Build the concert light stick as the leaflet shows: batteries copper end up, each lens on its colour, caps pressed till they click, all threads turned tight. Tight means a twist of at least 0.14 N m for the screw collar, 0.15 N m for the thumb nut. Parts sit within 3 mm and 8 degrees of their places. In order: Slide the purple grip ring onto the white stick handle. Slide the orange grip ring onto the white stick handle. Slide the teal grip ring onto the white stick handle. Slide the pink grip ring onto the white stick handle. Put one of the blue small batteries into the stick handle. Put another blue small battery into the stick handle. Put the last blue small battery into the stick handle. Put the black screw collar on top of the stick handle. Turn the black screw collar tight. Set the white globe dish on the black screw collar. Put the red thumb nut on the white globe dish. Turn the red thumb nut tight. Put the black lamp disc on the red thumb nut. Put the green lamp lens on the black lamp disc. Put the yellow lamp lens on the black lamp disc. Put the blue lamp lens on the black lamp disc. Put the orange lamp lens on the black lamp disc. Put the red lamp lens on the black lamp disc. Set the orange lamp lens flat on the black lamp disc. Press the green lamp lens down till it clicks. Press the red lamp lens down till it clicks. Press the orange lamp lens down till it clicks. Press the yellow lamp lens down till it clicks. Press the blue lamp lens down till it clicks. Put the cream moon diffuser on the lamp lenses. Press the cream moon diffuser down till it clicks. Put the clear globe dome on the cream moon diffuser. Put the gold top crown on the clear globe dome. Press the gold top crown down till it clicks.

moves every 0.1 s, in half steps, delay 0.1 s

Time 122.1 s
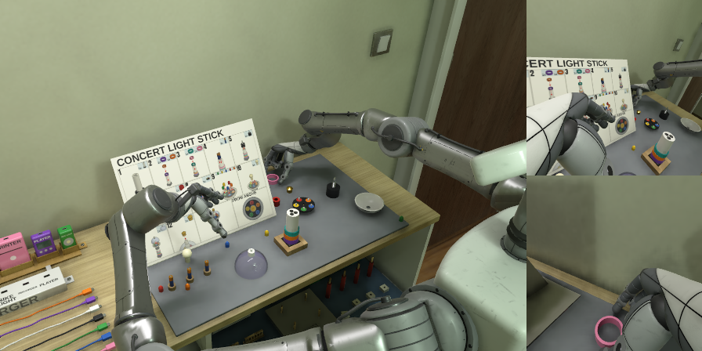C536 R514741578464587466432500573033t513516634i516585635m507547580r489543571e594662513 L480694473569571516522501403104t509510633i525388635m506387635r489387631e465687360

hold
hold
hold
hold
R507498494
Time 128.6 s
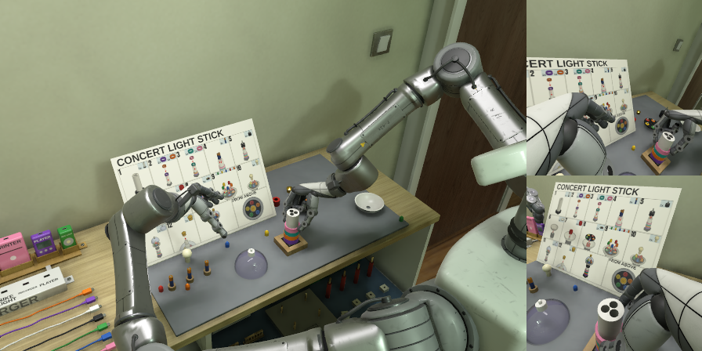C536 R526725503465587465432501573022t514524634i517575635m507548568r489547560e619619518 L480694473569571516522501403104t509510633i525388635m506387635r489387631e465687360

Rt501517496 Li499500500m500507500r500502500
Rt501517496 Li496500500m499528494r499521500
Rt501517496 Li493500500m499553474r499555485
Rt501517496 Li493500500m500554451r500562458
Rt501517496 Lm501531459r501542445
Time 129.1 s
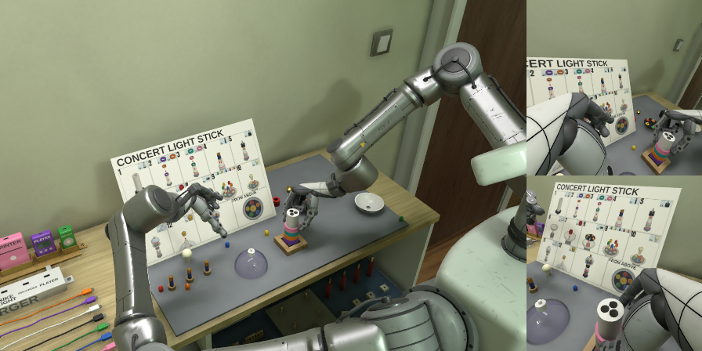C536 R526725503465587465432501573022t514524634i517575635m507548568r489547560e619619518 L480694473569571516522501403089t509510633i521388635m506421626r488416630e465687360

Rt501517496 Lm501510478r502514459
Rt501517496 Lm501502492
Rt501517496 Lm500501494r500500494
Rt501517496
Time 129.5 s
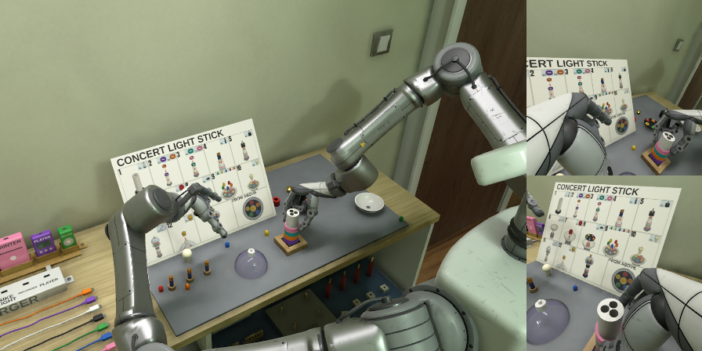C536 R526725503465587465432501573022t514524634i517575635m507548568r489547560e619619518 L480694473569571516522501403073t509510633i516388634m507453585r489457573e465687360

Rt501513497i501487497 L503500499499500502500t501496501i500507502
R503498499500502500500t500504499i500496499 L497510497498498510500t501493501i500510502
Rt500499500i500501500 L491522494496494520500t502491501i500512501
R503498499498502499500 L488536491494492530500t502490500i500511500
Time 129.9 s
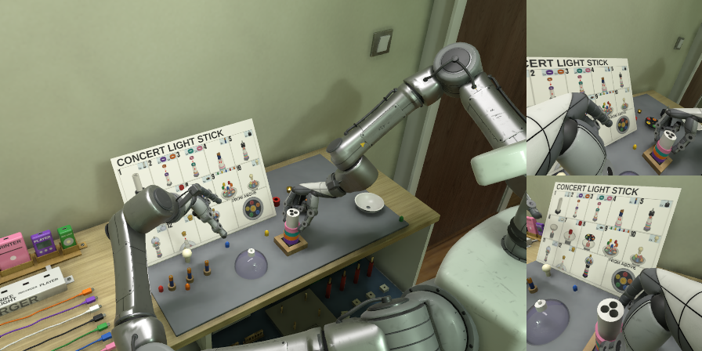C536 R526725503464587466432501573023t514523634i517576635m507548568r489547560e618619518 L479696473567573516523501403066t509506634i516394636m506453580r489457571e465686359

R503498499498504499500i500501500 L485546490491490538500t502491500i500509500
R503496499498504499500t500499500 L481552488490490541500t502491500i500509500
R504492501t499497500i500503500 L480554490490490541500t502491500i500510500
R509476506500502500500t499493500i500507500m500499504r500499503 L480554490490488541500t502490500i500510500
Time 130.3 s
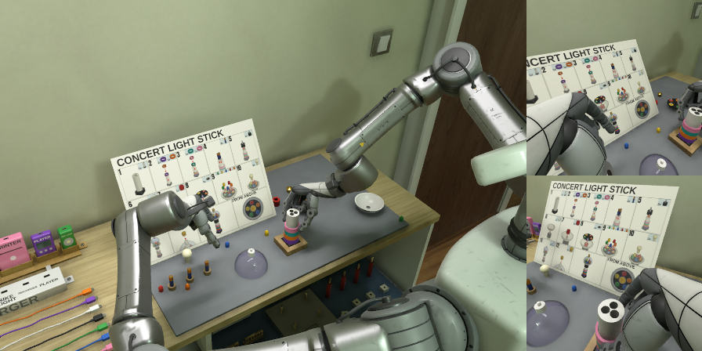C536 R526725502464587465434503575025t514522634i517578635m507548568r489547560e618618518 L474706471545588515529502404047t511494634i517408636m506453580r489457571e464681355

R517456511t499495500m500498507r500497506 L481554488489488543500t502491500i500510500
R530436521t500498500m500498508r500497507 L483552489487490542500t502491500i500510500
R545430533497496501500m500500507r500498507 L484548491489492539500t501492500
R563440542495492507500m500501505 L487538495491492529500t501492500i499507499
